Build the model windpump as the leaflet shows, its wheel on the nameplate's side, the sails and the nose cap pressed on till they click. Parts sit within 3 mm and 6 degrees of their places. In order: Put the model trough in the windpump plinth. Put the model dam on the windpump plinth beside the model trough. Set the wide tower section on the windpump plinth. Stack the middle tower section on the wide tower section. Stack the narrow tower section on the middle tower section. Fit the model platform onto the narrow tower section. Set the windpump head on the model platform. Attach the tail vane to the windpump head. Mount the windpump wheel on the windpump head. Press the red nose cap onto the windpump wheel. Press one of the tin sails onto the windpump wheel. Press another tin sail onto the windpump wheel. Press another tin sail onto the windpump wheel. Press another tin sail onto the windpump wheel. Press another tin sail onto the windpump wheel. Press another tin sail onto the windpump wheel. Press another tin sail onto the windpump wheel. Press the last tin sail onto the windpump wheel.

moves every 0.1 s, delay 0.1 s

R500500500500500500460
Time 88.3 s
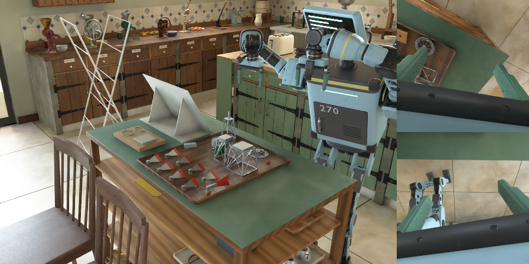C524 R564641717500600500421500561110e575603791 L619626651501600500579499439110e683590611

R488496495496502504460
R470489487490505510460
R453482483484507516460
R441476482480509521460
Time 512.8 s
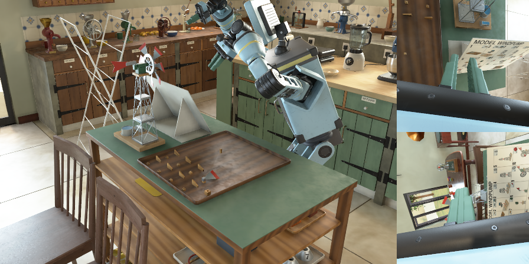C524 R484574791420547462532586540000e553605856 L511613683441581502462469587017e571614622

L496531456501496490500
L494536451501496490500
L493538449501496491500
L493538450501497491500
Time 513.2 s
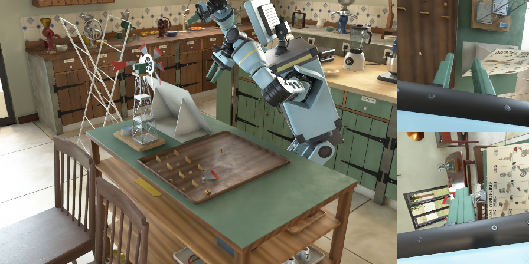C524 R484574790420547462532586540000e553605856 L509626663453588501452474584031e579623615

L493539450501497491500
L492540450501497491500
L492540451501497491500
L492540451501498491500e509507495
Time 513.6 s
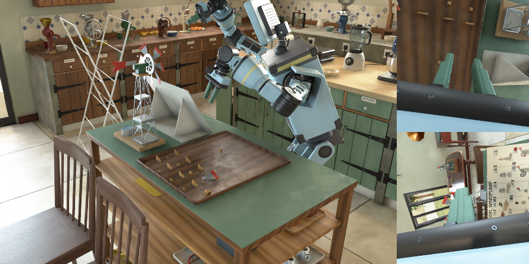C524 R484574790420547462532586540000e553605856 L506643642465594501445479581031e587630611

L493539451500498491500
L493538450500498491500
L494539450500499491500
L494539451500499492500
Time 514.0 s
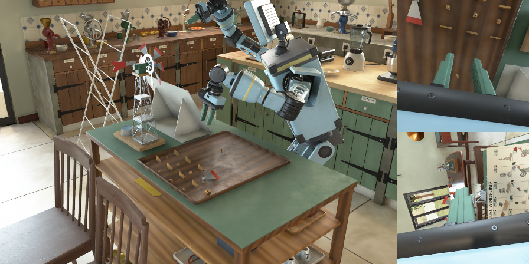C524 R484574791420547462532586540000e553605856 L503660620479598501441486579031e587633610

L495540451499499492500
L496540451499500491500
L497542454499500491500
L497543459499500492500
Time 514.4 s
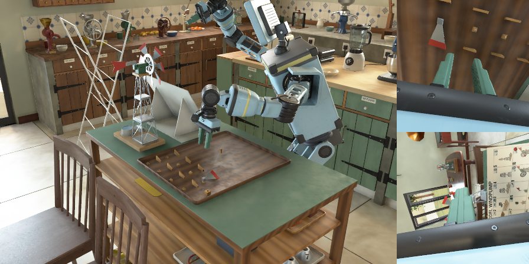C524 R484574791420547462532586540000e553605856 L502678599492600501439494579031e580636613

L498539471499500494500
L499532483499500496500
L499518493
L499506498
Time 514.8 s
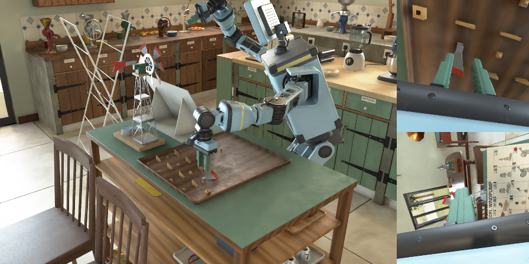C524 R484574790420547462532586540000e553605856 L502693588501600501439500579031e573640617

hold
hold
hold
hold
hold
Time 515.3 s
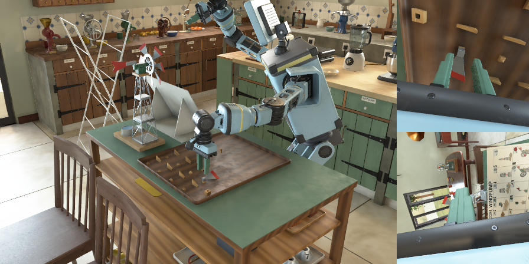C524 R484574790420547462532586540000e553605856 L502694588500600500439500579031e573640618

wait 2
L500511499500501500500
L500522497500502500500
L500525498
L500519499500501500500
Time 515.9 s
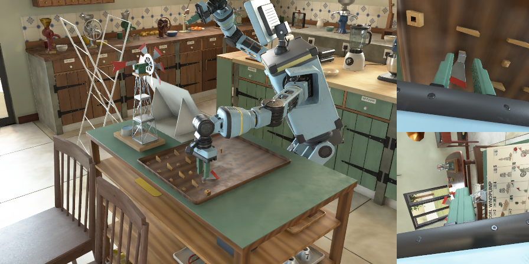C524 R484574791420547462532586540000e553605856 L502700587501600500440500580031e572642618

L500510500
hold
L500500500
L500500500500500500469
hold
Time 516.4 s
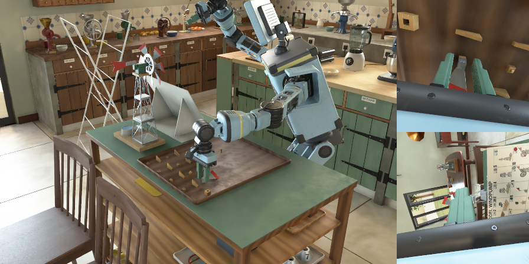C524 R484574791420547462532586540000e553605856 L502703587501600500441500580031e572644618

hold
L500500500
hold
hold
L500492500
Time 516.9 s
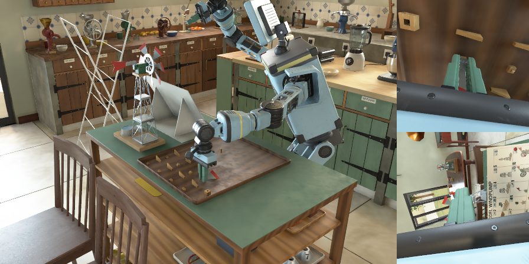C524 R484574791420547462532586540000e553605856 L502703587501600500441500581012e572644618

L500482500
L501470502
L502462507501499501500
L504457522503498502500e517484490
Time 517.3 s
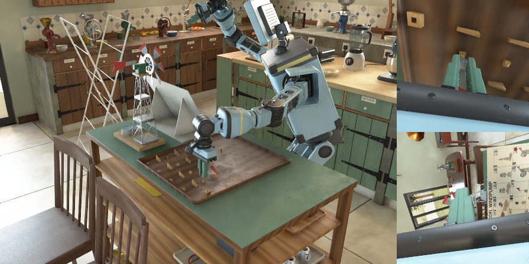C524 R484574790420547462532586540000e553605856 L502694588500600500440500580012e574640617

L507456537505498503500e524486487
L509459548505498503500e523490488
L510463553506498502500e518492491
L510465555506498501500
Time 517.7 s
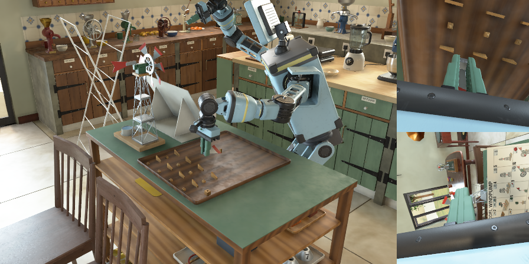C524 R484574790420547462531586540000e554605856 L505676604495600506438493578012e583634612

L510467556506498501500
L509466557507499501500
L510467556507499500500
L510466556507499500500
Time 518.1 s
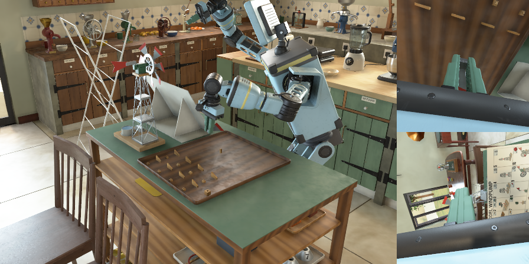C524 R484574791420547462532586540000e553605856 L509662627493599514436485576012e585632611

L509466557507499500500
L509466557507499499500
L510465556507499498500e483485509
L509464555508500498500
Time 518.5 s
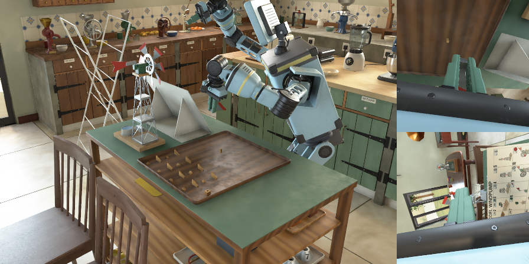C524 R484574790420547462532586540000e553605856 L513647651493597522435478573012e580628614

L509463555509500498500
L510463555509499497500
L510463554509499496500
L510462554509500496500
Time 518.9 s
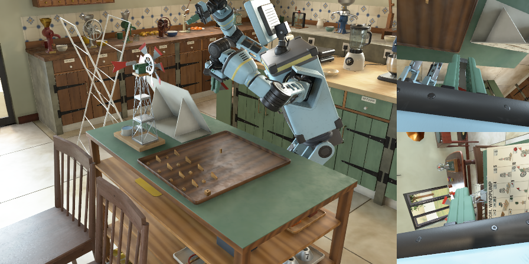C524 R484574790420547462532586540000e553605856 L517631675496594534433472569012e571622620

L510464552509500495500
L510470543509500494500
L507477532509500495500
L504487517506500497500
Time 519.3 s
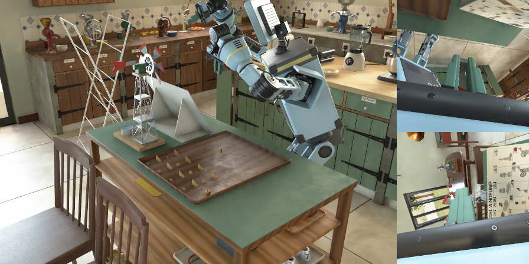C524 R484574791420547462532586540000e553605856 L521617695503589545430469565012e563616628

hold
hold
hold
hold
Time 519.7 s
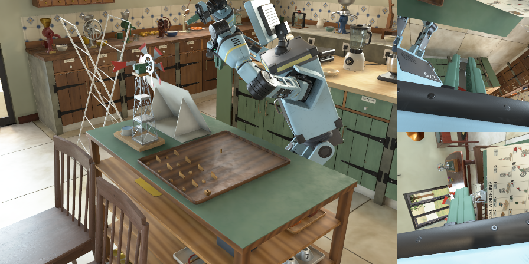C524 R484574790420547462532586540000e553605856 L522615698504587549430468564012e562616629

hold
B502499498
B507495491
B514490480
B521484469
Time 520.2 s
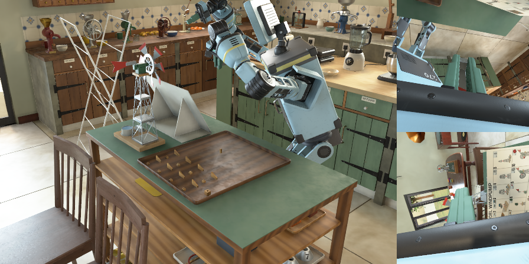C524 R483573796419547465532586539000e554605860 L518614702505587549432467565012e556616633

B528479459
B534474451
B539470443
B542466437
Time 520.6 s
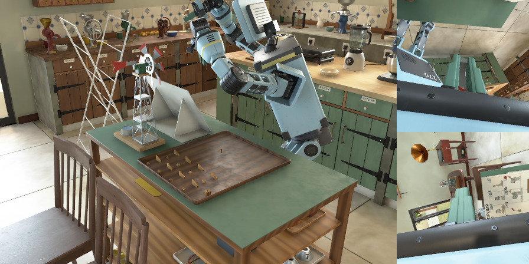C524 R477574828415547476538586534000e556605882 L498615730512587547442468575012e527616656

B546463431
B548461427
B550460425
B550459425
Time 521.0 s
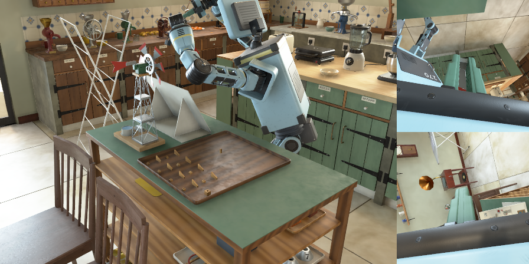C524 R477574877412547495544586525000e566605912 L477615777522587543459468585012e489616698

B549459426
B547461428
B545464432
B542467438
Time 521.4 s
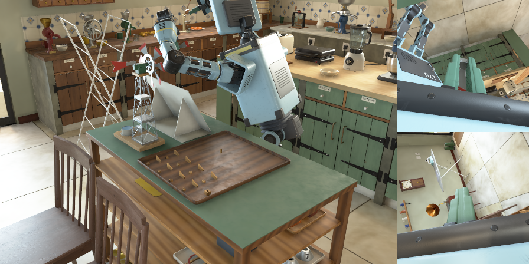C524 R488574926413547514548586515000e583605941 L467615828531587537478468592012e461616748

B537471445
B532475452
B526480461
B520486471
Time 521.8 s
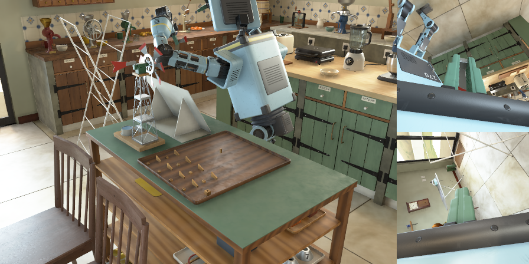C524 R502574957416547527550586507000e597605957 L466615863536588532492468595012e449616785

B513491481
B506496492
B504498502
B508497511
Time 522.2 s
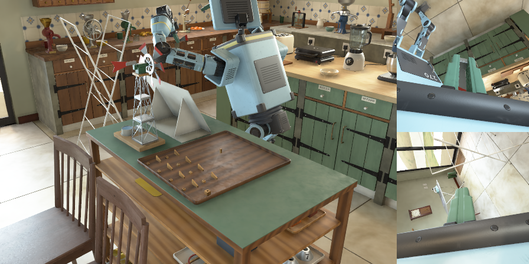C524 R505574964417547529550586506000e600605961 L466615871537587531495468595012e447616794

B515493520
B523490528
B530487536
B536485543
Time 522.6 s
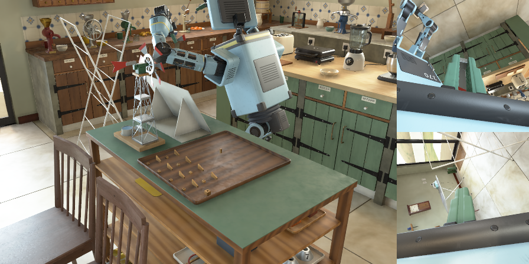C524 R491574966415547523550586510000e586605971 L460615870534587534488468594012e446616792

B541483551
B547482557
B552480563
B556478568
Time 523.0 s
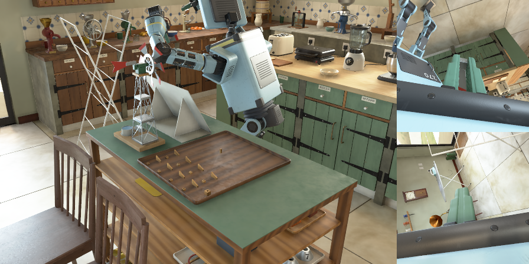C524 R461574968412547508547586518000e554605989 L446614868528587540472468590012e446616789

B560477573
B563476577
B565476579
B566475581
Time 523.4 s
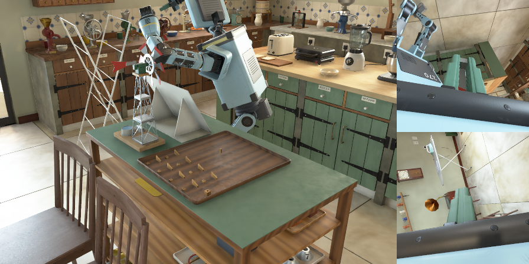C524 R420574963412547488542586528000e506605999 L428615863518587545452468582012e446616784

B568475583
B568475583
B568475582
B566475581
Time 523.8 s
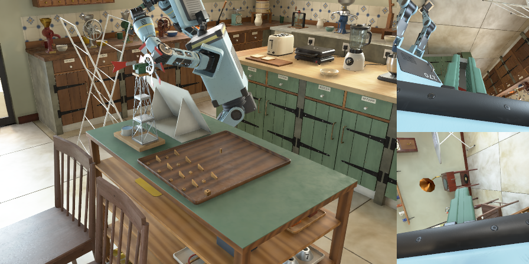C524 R378574947418547467534586538000e451605999 L411615851507587548434468568012e447616780

B564476579
B562477575
B559478571
B554479567
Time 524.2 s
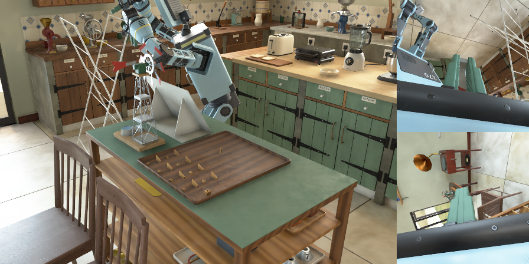C524 R344574923428547449525586544000e402605999 L397615837496587548420468551012e449616776

B549480562
B545482555
B539484548
B532487540
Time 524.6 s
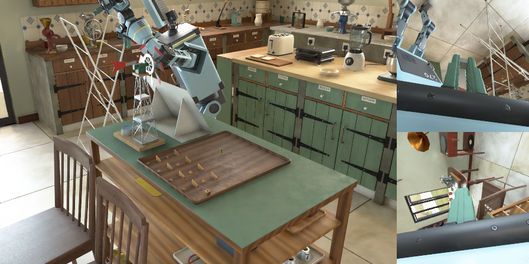C524 R323574901437547438517586548000e367605986 L390615825488587547413468537012e451616774

B526489533
B520491525
B513494516
B506497508
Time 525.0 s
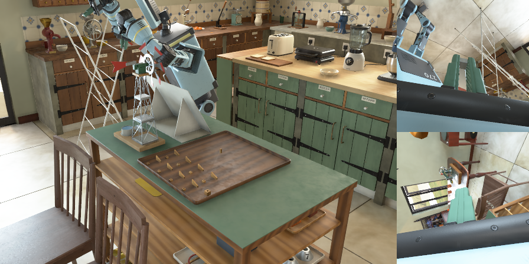C524 R315574889442547433513586549000e354605978 L387615819484587546410468530012e452616773

B502499504
B503498507
B506495513
B510492519
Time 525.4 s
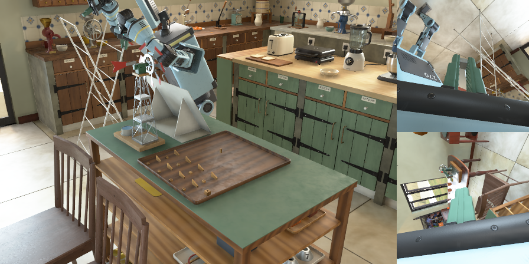C524 R315573886444547432511586549000e349605975 L389615818483587546409468528012e454616773

B514490526
B517489532
B519487538
B522485543
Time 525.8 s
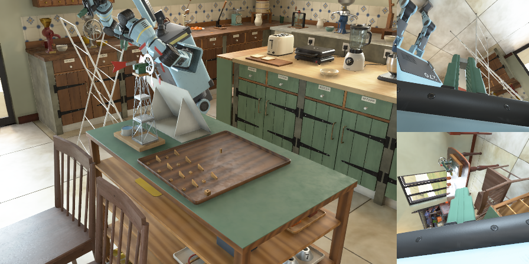C524 R309574873450547427507586550000e335605965 L389615812479587544407468519012e459616774

B524483548
B527482553
B530481559
B532479563
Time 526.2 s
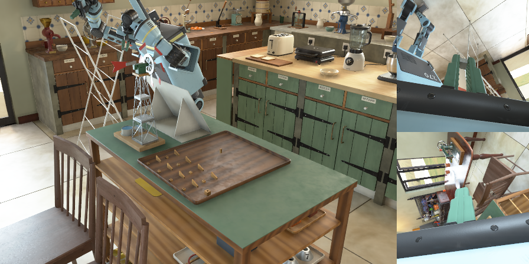C524 R304574851463547420499586551000e315605946 L392615804472587540405468504012e467616776

B534478567
B536476571
B538475575
B540475578
